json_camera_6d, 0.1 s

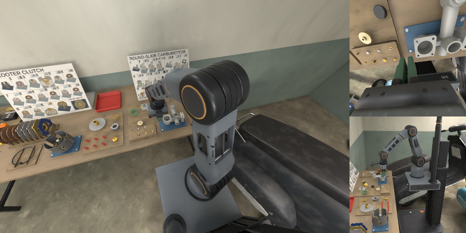R -87 6 672, -1 59 80, 96 -21 17, 6. Base. Head -17 54. Camera 650, 0 -59 -80
{"arm": {"position": [-0.087, 0.006, 0.672], "rotation": [-0.268, -0.776, 0.570, 0.963, -0.208, 0.170], "gripper": 0.006}, "base": [0.000, 0.000, 0.000], "head": [-0.295, 0.935]}

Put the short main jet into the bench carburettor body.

{"arm": {"position": [-0.029, -0.019, 0.677], "rotation": [-0.268, -0.776, 0.570, 0.963, -0.213, 0.164], "gripper": 0.000}, "base": [0.000, 0.000, 0.000], "head": [-0.294, 0.935]}
